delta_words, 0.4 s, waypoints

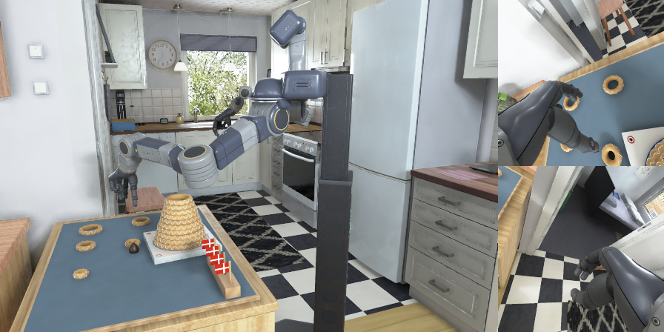R -133 257 1805, -1 100 0, -100 -1 8, 23, tips 15 28 124, 24 66 125, 6 65 125, -10 40 66, -22 39 60. L -419 395 1212, 1 100 0, 65 -1 -76, 88, tips 15 4 125, 23 -99 126, 6 -99 125, -10 -40 66, -21 -39 59. Base. Camera 547, 0 22 97, 100 1 0

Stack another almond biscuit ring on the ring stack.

R right 0 close 1t500500500i500500500m500500500r500500499l500500500 L left 92 down 54 away 29 ccw 25 open 2t500501500i500500500m500499500r500500500l500500500 B500500500
